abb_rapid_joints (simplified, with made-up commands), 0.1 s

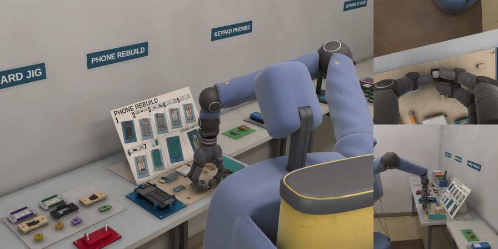R joints 116 28 -118 111 -68 16 75, 711 -96 13, 0 0 -100, -10 100 0, 8, tips 0 -18 159, 15 15 160, -15 11 159. Torso joints 463. Base. Camera -699 555 935, 85 -34 -40, -37 -93 1
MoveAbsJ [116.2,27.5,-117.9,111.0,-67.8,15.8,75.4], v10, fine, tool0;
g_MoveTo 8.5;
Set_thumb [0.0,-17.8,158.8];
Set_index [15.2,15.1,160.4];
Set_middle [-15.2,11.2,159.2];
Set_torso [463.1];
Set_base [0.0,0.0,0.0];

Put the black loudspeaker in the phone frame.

MoveAbsJ [117.0,27.5,-117.6,111.1,-68.2,16.7,75.5], v40, fine, tool0;
g_MoveTo 0.0;
Set_thumb [0.0,-15.6,156.7];
Set_index [15.2,10.4,158.5];
Set_middle [-15.2,11.3,159.1];
